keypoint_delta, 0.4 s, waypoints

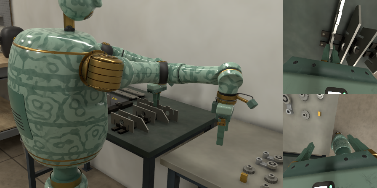R 295 461 958, 0 100 0, -38 0 -92, 110. L 99 579 1556, 1 100 0, -68 1 -74, 6. Base. Camera 650, 1 32 95, 100 -3 0

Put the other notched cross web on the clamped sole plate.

R500500500 L492433506505500504497499495 B500500500
